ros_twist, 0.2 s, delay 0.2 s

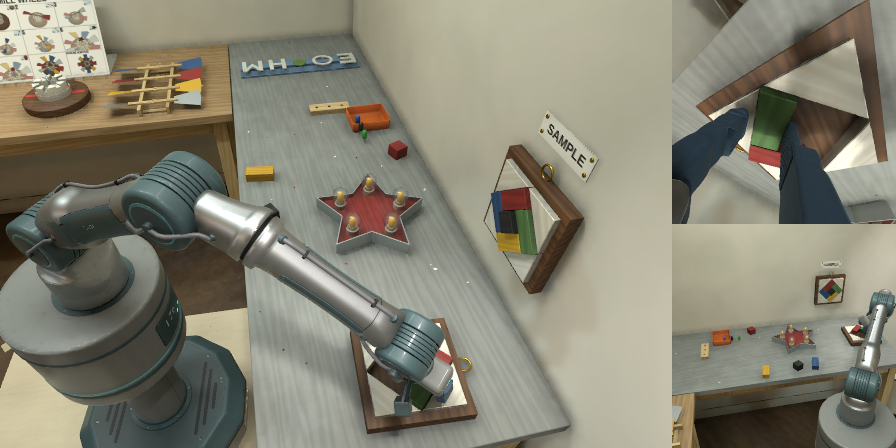R 706 -273 48, 23 25 -94, -75 67 -1, 45. Base. Camera 526 -620 822, 6 70 -72, 100 -8 0

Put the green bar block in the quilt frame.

twist: {linear: {x: -0.008, y: 0.004, z: 0.005}, angular: {x: 0.00, y: 0.00, z: 0.00}}
gripper: {position: 0.051}
cmd_vel: {linear: {x: 0.000, y: 0.000}, angular: {z: 0.00}}
